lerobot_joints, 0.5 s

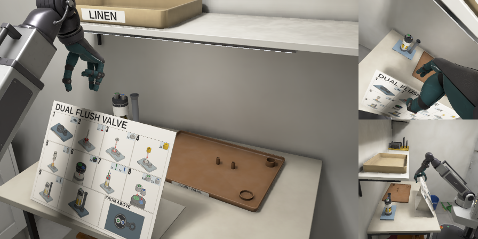R joints -23 129 69 -4 -109 8, 484 196 328, -28 -7 -96, 93 22 -29, 69, tips 14 6 122, 24 90 123, 6 90 123, -8 31 78, -18 32 70. Torso joints 508. Base. Camera 119 -657 661, 57 69 -44, 76 -65 -1
{"j1.pos": -23.4, "j2.pos": 128.9, "j3.pos": 68.6, "j4.pos": -3.8, "j5.pos": -109.2, "j6.pos": 8.2, "grip.pos": 75, "thumb_x.pos": 14.5, "thumb_y.pos": 5.7, "thumb_z.pos": 121.9, "index_x.pos": 23.7, "index_y.pos": 90.3, "index_z.pos": 122.6, "middle_x.pos": 6.1, "middle_y.pos": 89.8, "middle_z.pos": 122.9, "ring_x.pos": -8.4, "ring_y.pos": 31.2, "ring_z.pos": 78.3, "little_x.pos": -18.2, "little_y.pos": 32.0, "little_z.pos": 70.4, "t1.pos": 507.9, "forward.pos": 0.0, "left.pos": 0.0, "turn_left.pos": 0.0}

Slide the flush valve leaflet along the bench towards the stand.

{"done": true}
